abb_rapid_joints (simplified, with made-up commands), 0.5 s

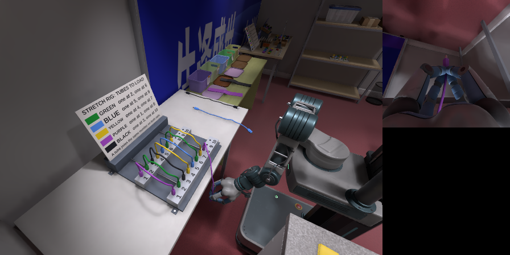R joints 29 -112 66 109 34 -14 18, 437 286 670, 57 24 -78, 25 86 44, 5, tips 0 -11 158, 11 0 159, 0 13 160, -15 0 160. Torso joints 558. Base. Camera 326 731 1515, 37 -66 -66, -87 -49 1
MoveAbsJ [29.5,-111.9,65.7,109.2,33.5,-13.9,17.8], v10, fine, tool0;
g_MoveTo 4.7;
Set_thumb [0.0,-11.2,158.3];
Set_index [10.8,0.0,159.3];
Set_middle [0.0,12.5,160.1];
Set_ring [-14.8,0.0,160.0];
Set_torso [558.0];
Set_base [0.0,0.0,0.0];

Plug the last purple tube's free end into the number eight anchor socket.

g_MoveTo 0.0;
Set_thumb [0.0,7.8,146.7];
Set_index [-20.0,0.0,138.8];
Set_middle [0.0,-20.2,139.0];
Set_ring [17.0,0.0,139.3];
Set_base [0.1,0.0,0.0];
